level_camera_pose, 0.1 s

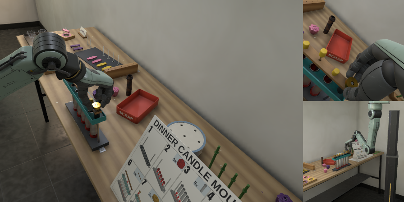R -138 475 567, 0 100 0, 71 0 71, 20, tips 20 35 149, 31 74 150, 8 75 150, -13 51 67. Base. Camera 689, 7 61 79, 99 -11 0
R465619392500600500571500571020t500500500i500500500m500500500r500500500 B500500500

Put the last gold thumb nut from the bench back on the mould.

R466619392500600500571500571019t500499500i500501500m500501500r500499500
